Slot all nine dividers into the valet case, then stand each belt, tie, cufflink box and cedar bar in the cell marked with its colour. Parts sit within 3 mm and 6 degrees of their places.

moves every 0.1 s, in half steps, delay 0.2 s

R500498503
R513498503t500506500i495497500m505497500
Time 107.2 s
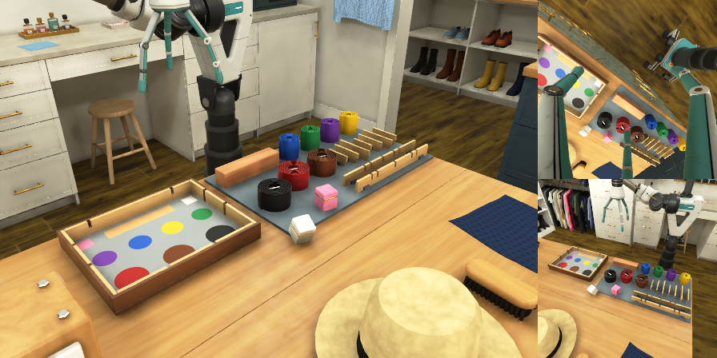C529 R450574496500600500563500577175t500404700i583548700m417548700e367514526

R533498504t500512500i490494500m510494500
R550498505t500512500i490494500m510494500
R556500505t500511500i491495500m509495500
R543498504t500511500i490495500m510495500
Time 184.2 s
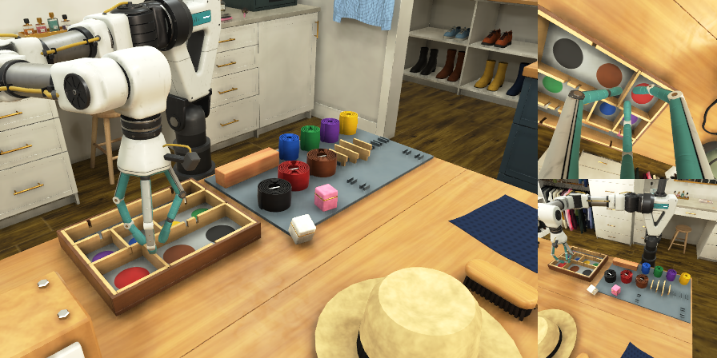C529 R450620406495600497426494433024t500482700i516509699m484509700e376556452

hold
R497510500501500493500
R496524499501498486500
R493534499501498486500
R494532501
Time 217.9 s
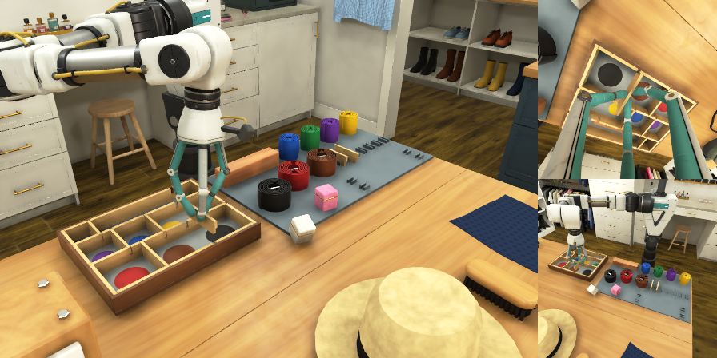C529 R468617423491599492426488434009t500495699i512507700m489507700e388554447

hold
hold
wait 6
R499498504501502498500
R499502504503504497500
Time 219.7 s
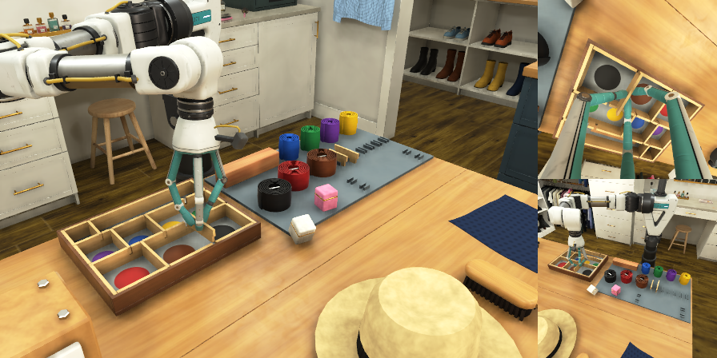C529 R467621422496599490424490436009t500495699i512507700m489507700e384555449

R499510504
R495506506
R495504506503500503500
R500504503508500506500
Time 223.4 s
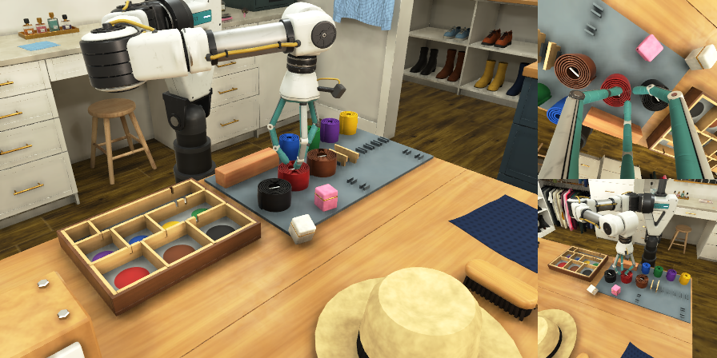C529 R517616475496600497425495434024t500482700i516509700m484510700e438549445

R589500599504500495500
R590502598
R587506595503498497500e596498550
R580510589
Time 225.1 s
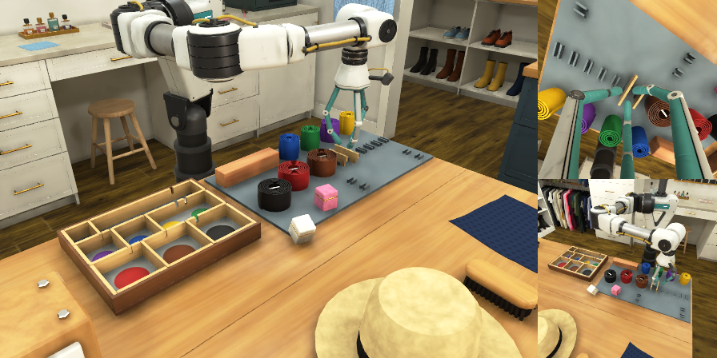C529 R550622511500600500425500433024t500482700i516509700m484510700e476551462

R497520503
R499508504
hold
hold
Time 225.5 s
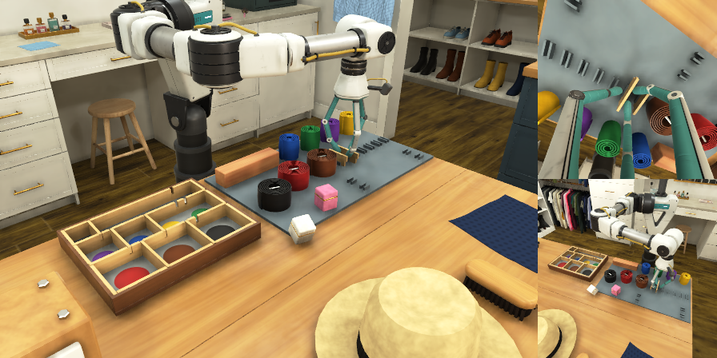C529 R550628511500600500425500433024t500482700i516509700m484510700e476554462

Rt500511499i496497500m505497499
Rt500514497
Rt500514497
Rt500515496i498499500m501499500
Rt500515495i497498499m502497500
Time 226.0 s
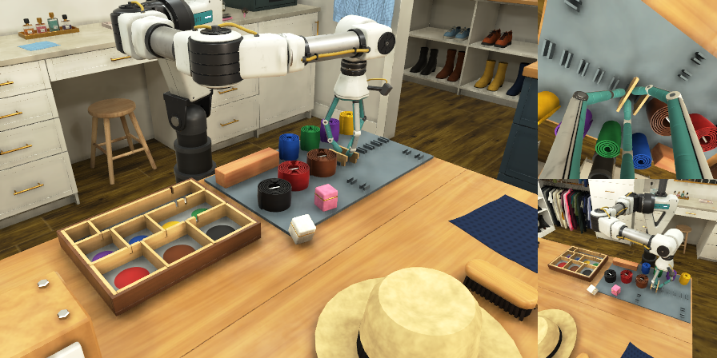C529 R550628511500600500425500433013t500491699i513507700m488508699e476554462

Rt500514495i496495499m502494500
Ri495491498m503490499
Ri494487497m504487498
Ri494485495m504484496
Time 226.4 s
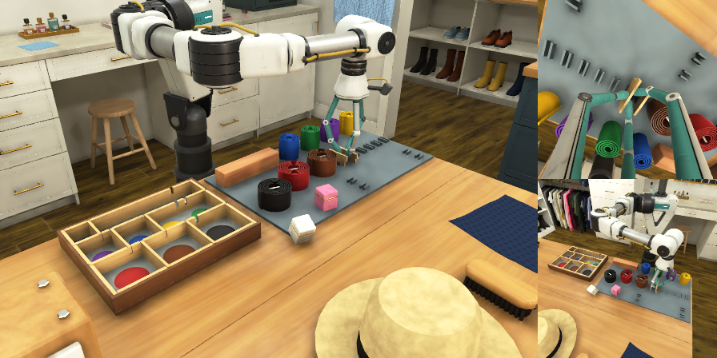C529 R550628511500600500425500433011t500497698i512510700m488510700e476554462

Ri494483494m505482494
hold
hold
hold
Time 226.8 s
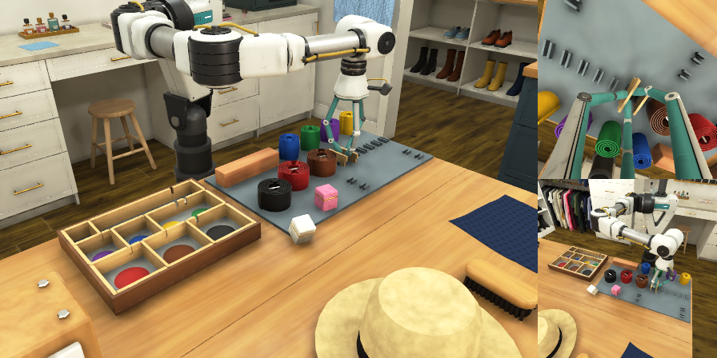C529 R550628511500600500425500433009t500495698i511507700m488507700e476554462

R500476503
R496450499
R479422488
R456414472
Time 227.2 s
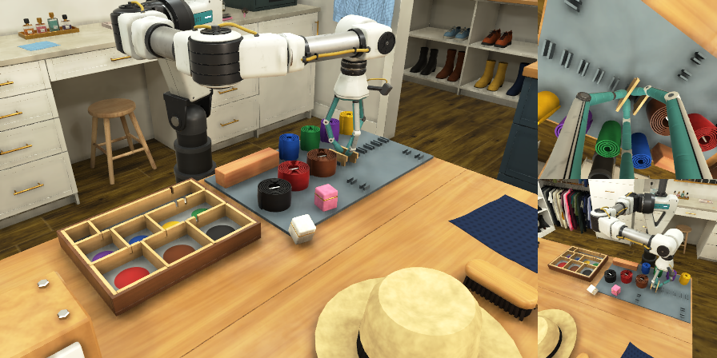C529 R550628511500600500425500433009t500493699i511506699m488505699e476554462

R429426451
R410446436501500498500
R396470428
R392484424
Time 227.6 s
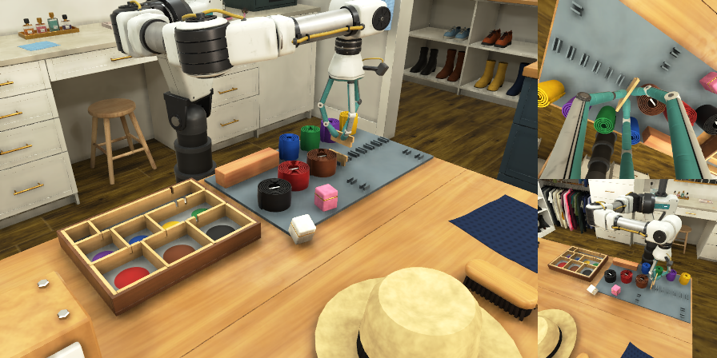C529 R544614506500600500425500433009t500493699i511506699m488505699e469548458

R389492424502500501500
R389496424e368506462
R390498422502500501500
R392498424
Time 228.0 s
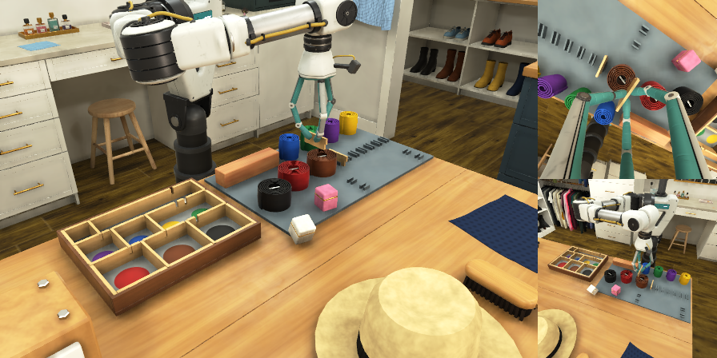C529 R525610492501600501425502433009t500493699i511506699m488505699e448548448

R392498424500500500500
R391498425
R389496424500500500500
R390496422
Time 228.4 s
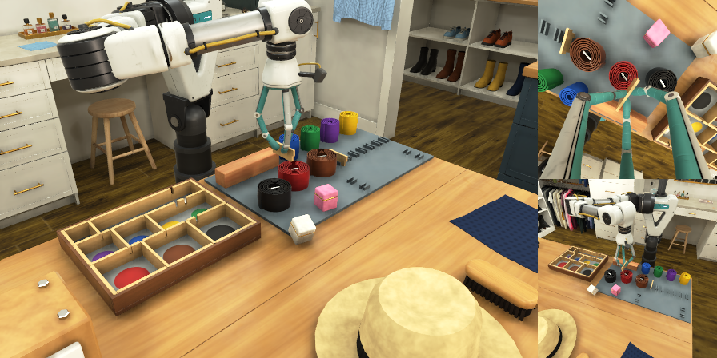C529 R506610477502600502425502433009t500493699i511506699m488505699e423550443

R392498424502500501500
R392498424
R392500424500500500500
R392504424500500500500
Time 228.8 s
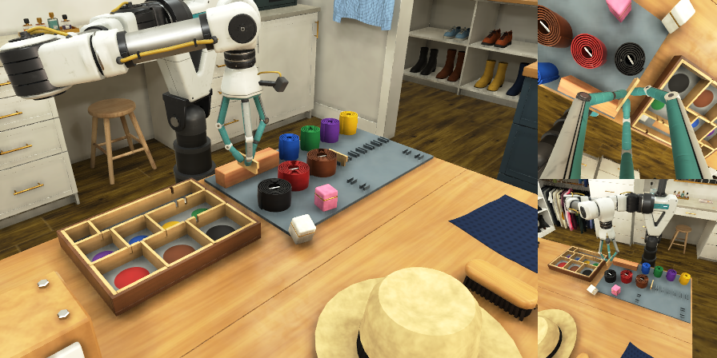C529 R486610463502600502425503433009t500493699i511506699m488505699e399553444

R396514428
R406522435500500500500
R432534454
R459540474
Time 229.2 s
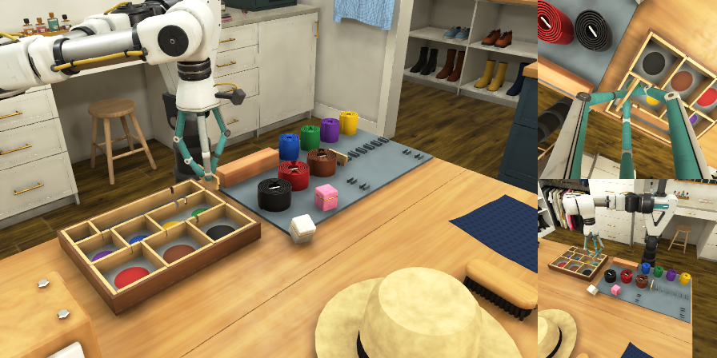C529 R467611448503600503425504433009t500493699i511506699m488505699e378555451

R484530492
R496514499
hold
hold
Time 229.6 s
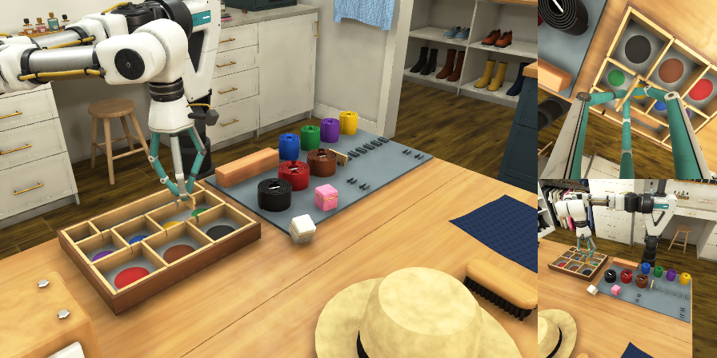C529 R457618441503600503426504433009t500493699i511506699m488505699e369556456

hold
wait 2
R503500503500498503500
R506502502499492507500
R507506501502490510500
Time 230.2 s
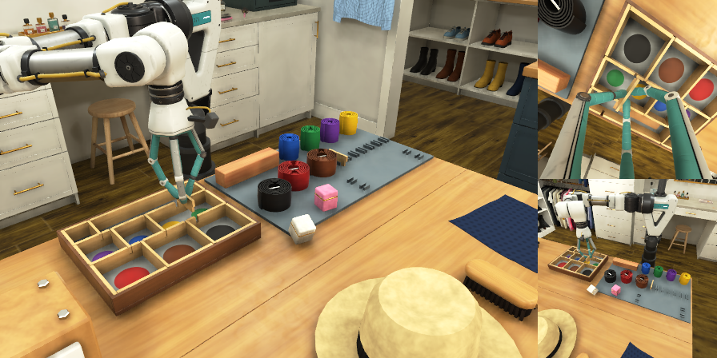C529 R457618441503600503425504433009t500493699i511506699m488505699e369556456

R504508501504492508500
R502508501506498508500
R502508501506500508500
R500508503506500505500
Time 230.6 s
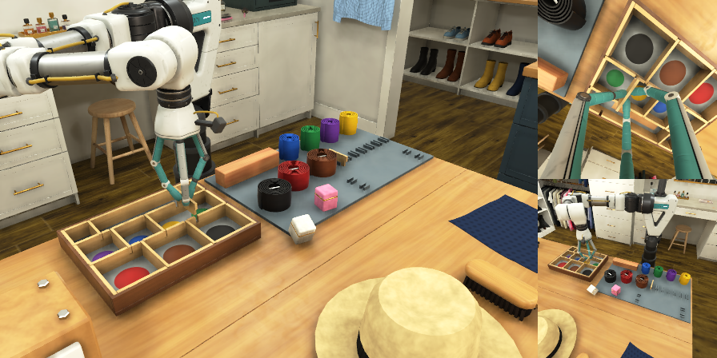C529 R458620441497600505429501430009t500493699i511506699m488505699e373556454

R499510504
R496510505
R497510503
R500510503
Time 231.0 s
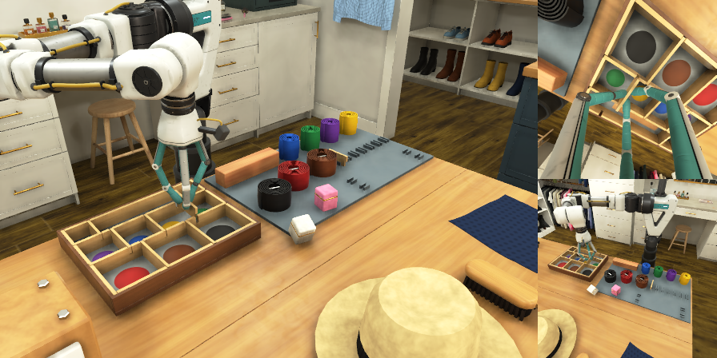C529 R458622441494600508429502430009t500493699i511506699m488505699e375556452

R503506500
R503504500497500497500
R500504503489500491500
R495506509486500489500
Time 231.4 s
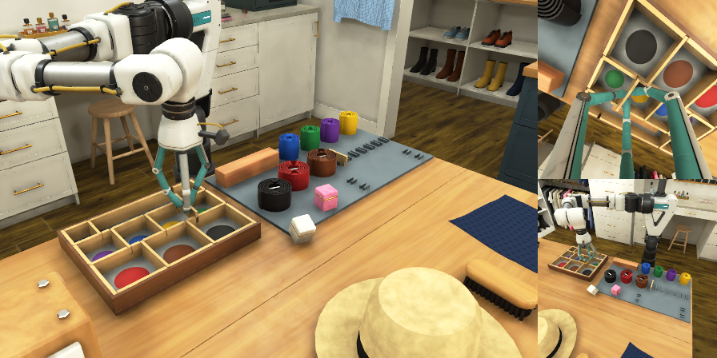C529 R458624441495600508429502430009t500493699i511506699m488505699e375557452

R494506511489500491500
R496510507
R499512504
R500512503
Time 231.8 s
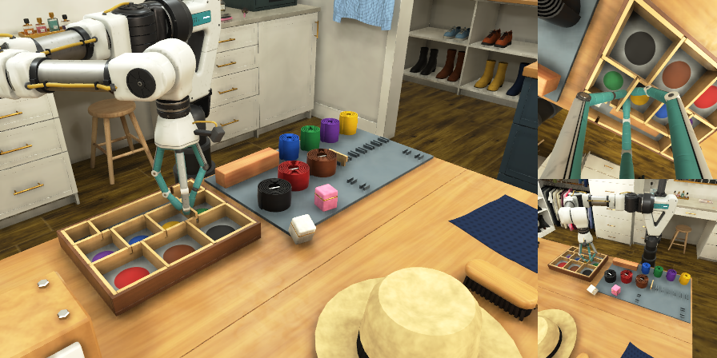C529 R458625441500600501429501430009t500493699i511506699m488505699e371556455

R499508504
R500506503
hold
hold
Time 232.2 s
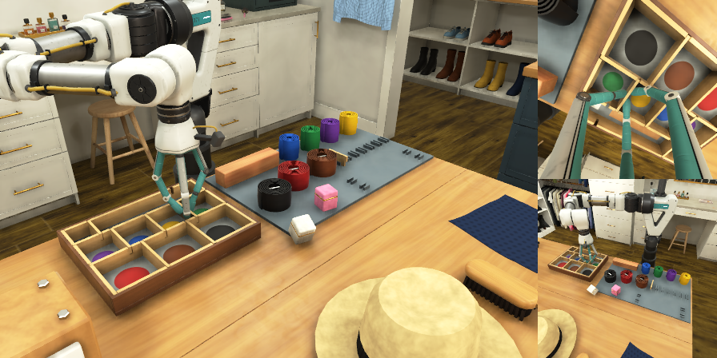C529 R458628442500600501429501430009t500493699i511506699m488505699e370556455

Rt500513495i500501500m501502500
R500500503t500505498i500500501m500501500
Rt500499500i500499500m500499500
R499498502t500497501i501497500m499497500
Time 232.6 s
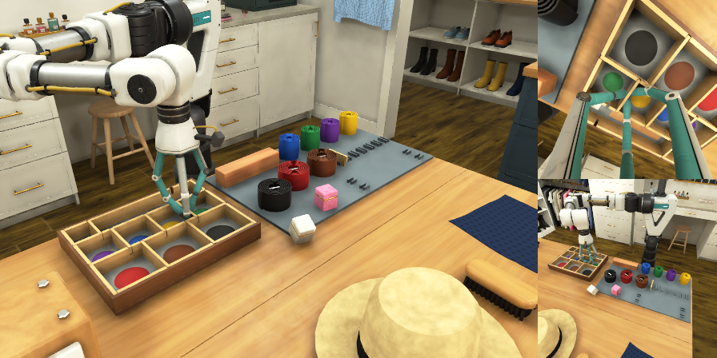C529 R458628442500600501429501430010t500495698i511509699m488508699e370556455

R499496502t500497501i502498499m498498500
R499490504t500498500i503500500m497500500
R499474504t500494500i506502500m495502500
R505454507t500491500m496503500
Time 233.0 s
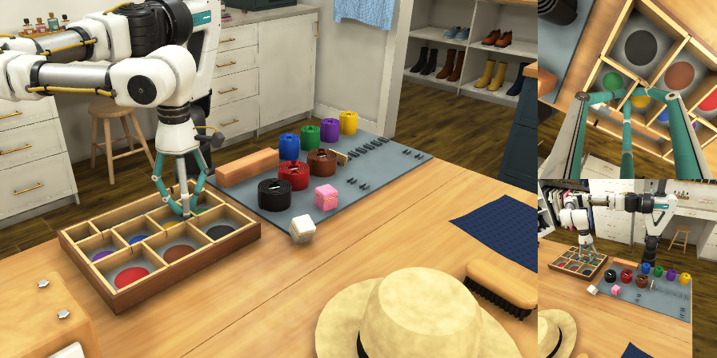C529 R458628441500600501429501430013t500491699i512508699m487507700e370557455

R525438520t500493500i503502500m498502500
R546432538t500497500i500501500m501501500
R571442556i498499500m502500500e566492467
R587456567499502502500
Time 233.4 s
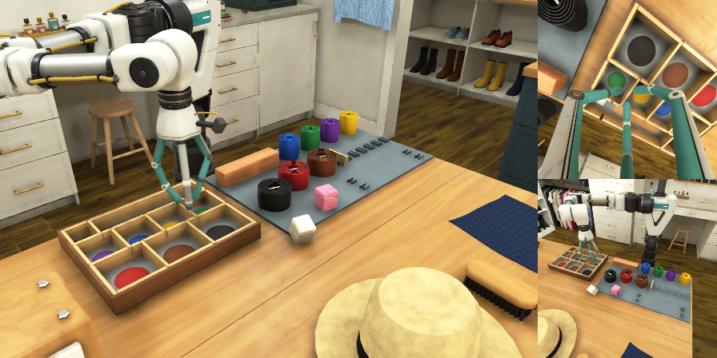C529 R460620443500600501429501430026t500482699i517510699m482509700e371556454

R597474575
R600486577500502500500e599486465
R600494577e601484472
R600494574498502499500e604482477
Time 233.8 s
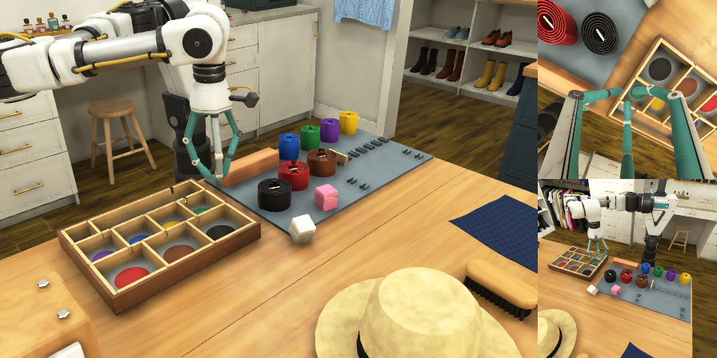C529 R473613453500600501428500431023t500482699i516509699m484509700e387555448

R598496576e608486483
R600498577
R600498577501502498500
R600500577
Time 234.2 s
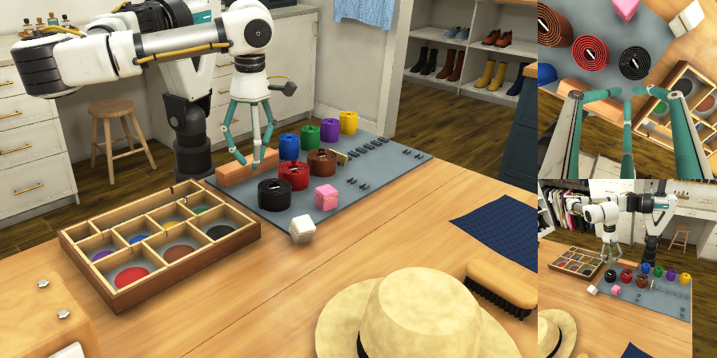C529 R491613466499600500427500431023t500482699i515509699m484509700e407552443

R600498577
R600498577498502499500
R600498577
R600498577498502499500e615492530
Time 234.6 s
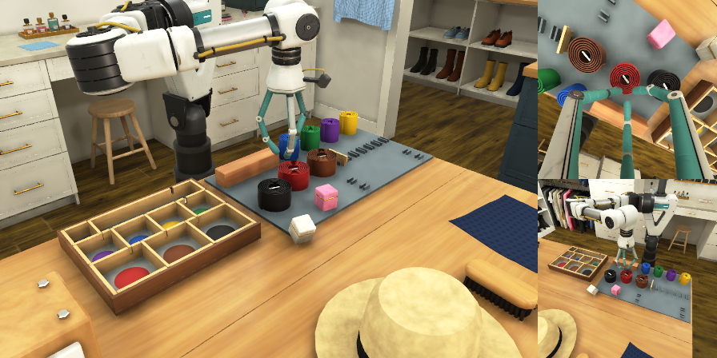C529 R512613482500600501427500432023t500482699i515509699m484509700e430550443

R598502576e609492535
R597506575e606496541
R592514571500502497500e597504543
R582524565e582508542
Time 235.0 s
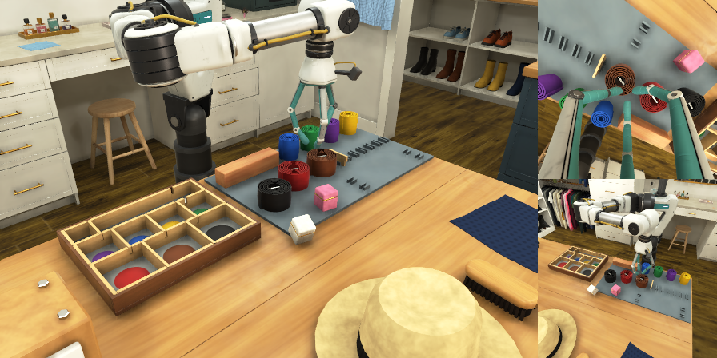C529 R527613493499600500426499433023t500482699i515509699m484509700e452549449

R558534546e554514529
R531540525e527520514
R510530510e506518502
R502512504e498512499
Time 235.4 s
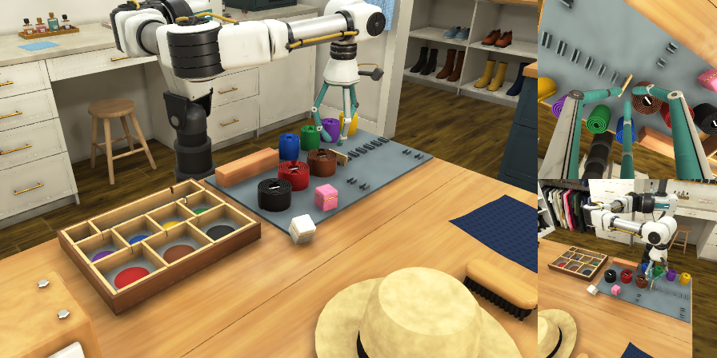C529 R543618505500600500425500433023t500482699i515509699m484509700e468550457

hold
R499498504500500500500
hold
hold
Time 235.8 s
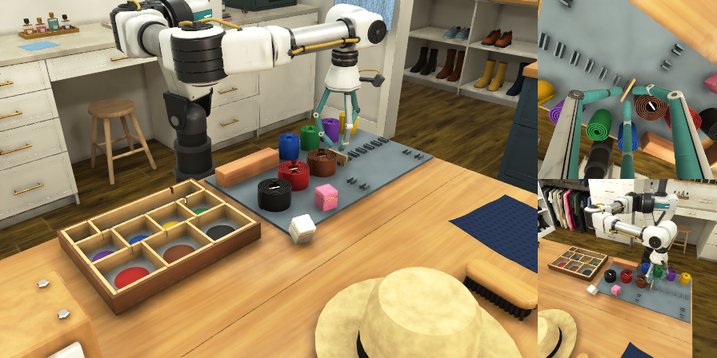C529 R544621506500600500425500433023t500482699i515509699m484509700e469552458

hold
R499510502
R499524502
R499532502
R500528503
R500518503
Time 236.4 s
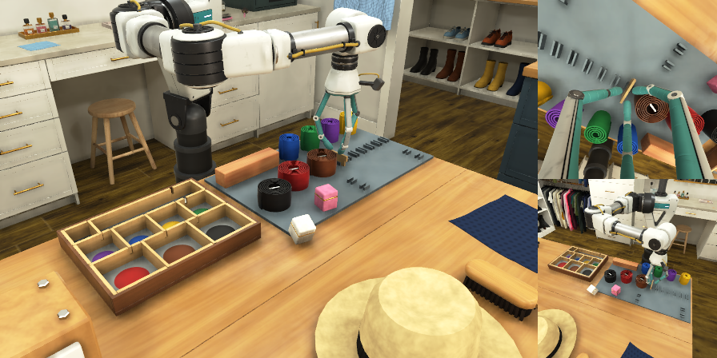C529 R544624506500600500425500433023t500482699i515509699m484509700e469553458

hold
hold
hold
Rt500509501i496498501m504497500
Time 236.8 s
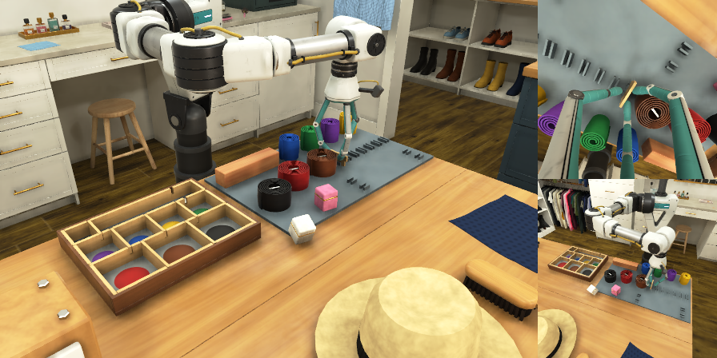C529 R544627506500600500425500433023t500482699i515509699m484509700e470555458

Rt500513498i496498500
Rt500514497
Rt500514496
Rt500516495i498498500m503498500
Rt500517494i498495500m504496499
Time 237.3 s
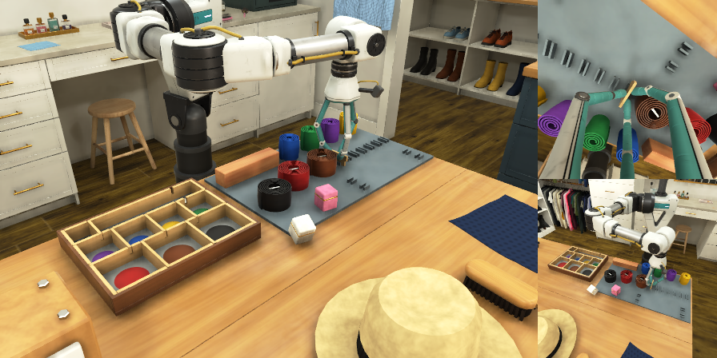C529 R544627506500600500425500433012t500493698i512508700m487508700e469555458

Rt500518492i497491499m504492498
Rt500519491i496487497m505488496
Ri495484496m505484495
Ri494481494m506481494
hold
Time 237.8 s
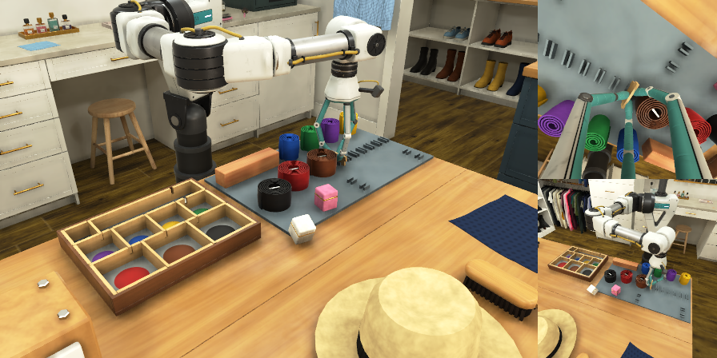C529 R544627506500600500425500433010t500498697i512510701m488511700e470555458

hold
Rt500509497i499497499m501497500
R500494503t500515495i499496499m501495500
R500476503t500516494i498493499m502493500
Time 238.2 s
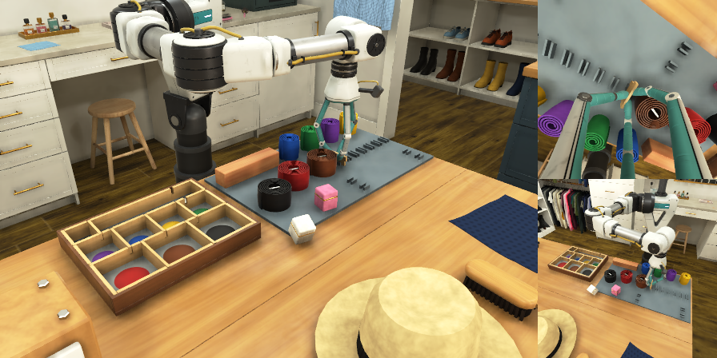C529 R544627506500600500425500433009t500497698i512508700m488509700e469555458

R499452502t500518492i498489498m503489498
R494420501t500519491i497485497m504485496
R483402496i496482496m504482495
R453410482499500502500
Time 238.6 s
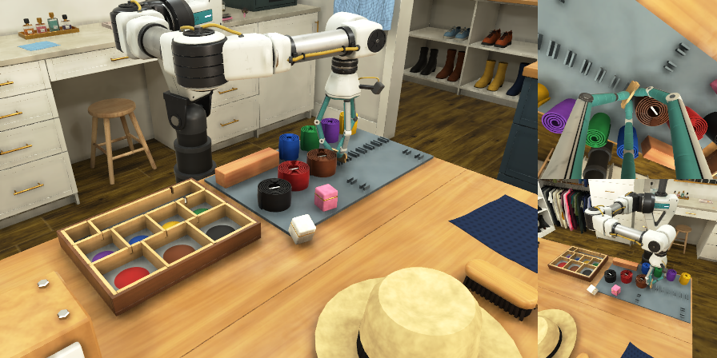C529 R544624506500600500425500433010t500499697i512511700m488511701e469553458

R423432465497500503500
R397460452496500505500
R388476447495500506500
R384488446496500507500
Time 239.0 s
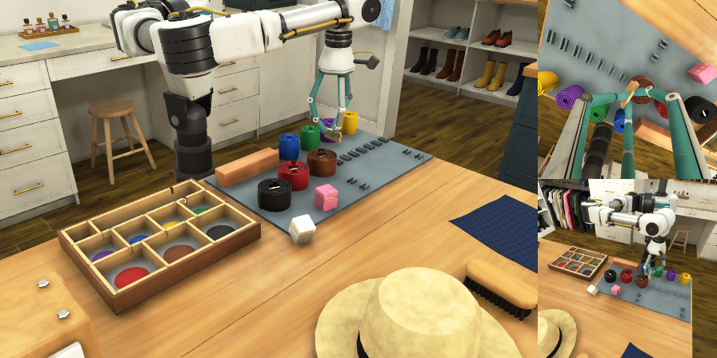C529 R537609502500600499425499433009t500498697i512510700m488510701e463547454

R384494446496500507500e393500466
R385496447495500506500e385500470
R385498447495500506500
R385498447496500507500
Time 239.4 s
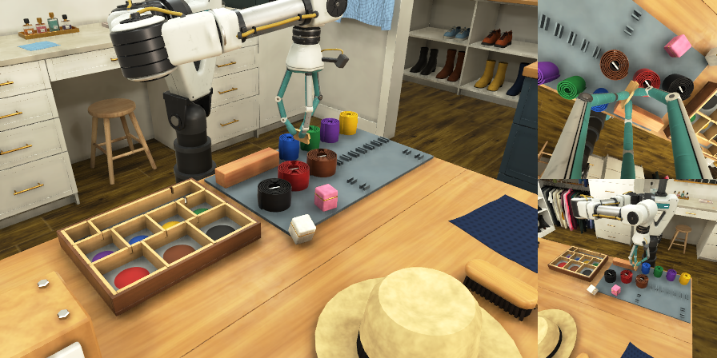C529 R517606492497600497426496433009t500498697i512510700m488510701e445546447

R385498447496500507500
R384498446495500509500
R385498447495500506500
R384498446495500506500
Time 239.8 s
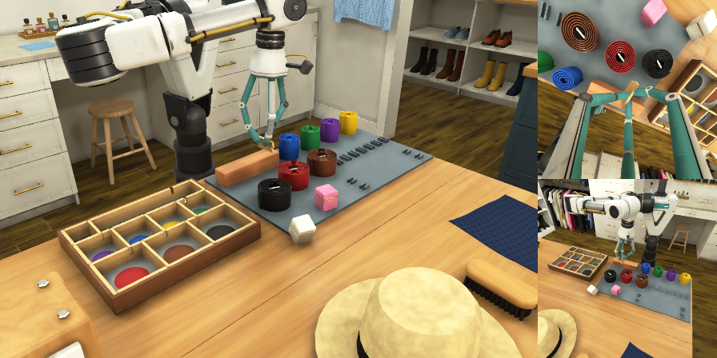C529 R496606481494600494426492434009t500498697i512510700m488510701e424547443

R385500447495500506500
R384504446495500506500
R387510448495500506500
R394524452495500506500
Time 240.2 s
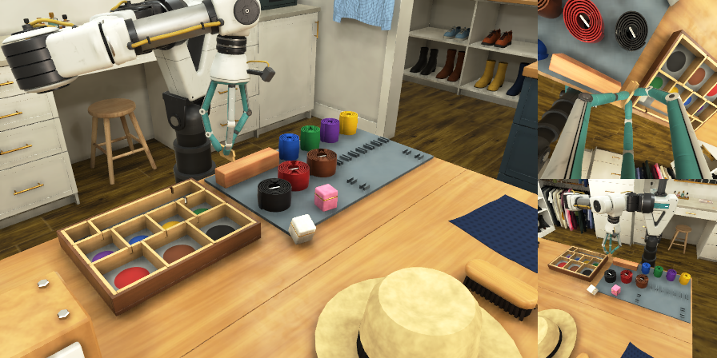C529 R475606470490599492426487434009t500498697i512510700m488510701e401550444

R409540459
R439550473
R467550486
R490534497
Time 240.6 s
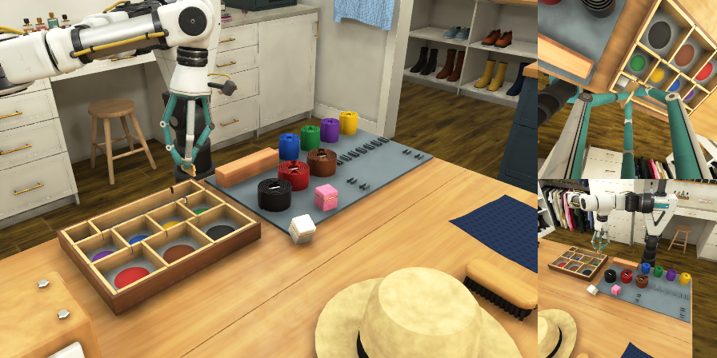C529 R455611460488599489427484434009t500498697i512510700m488510701e379554450

hold
hold
hold
hold
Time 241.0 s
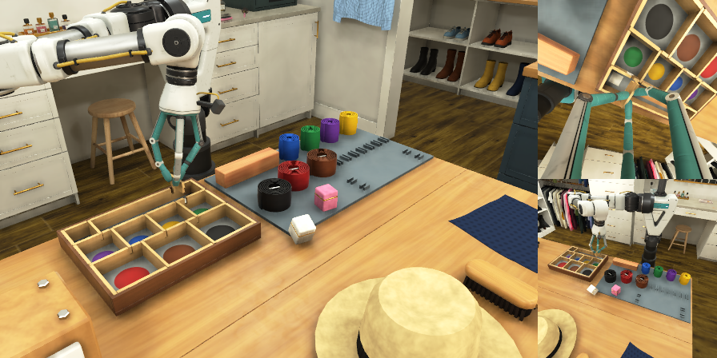C529 R451618458487599489427483434009t500498697i512510700m488510701e374555453

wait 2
R502498504498500506500
R507504504493500518500
R512508505492498525500
R512510505497498523500
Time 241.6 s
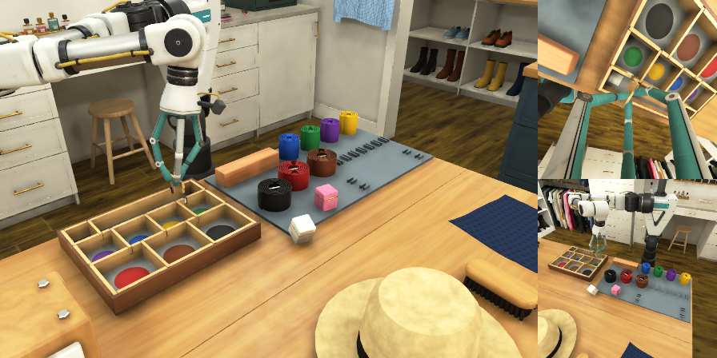C529 R451618458485598488427481434009t500498697i512510700m488510701e375555453

R506510502503498515500
R500510503508500509500
R499510502508500506500
R499510502
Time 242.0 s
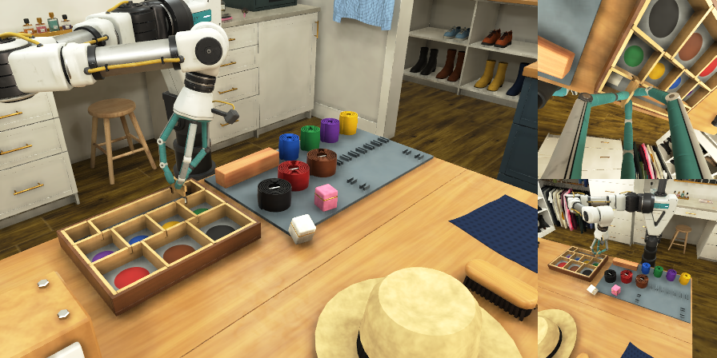C529 R452619458474595486431471434009t500498697i512510700m488510701e386555448

R499510504
R499510504
R500508503500500500500
R503506500
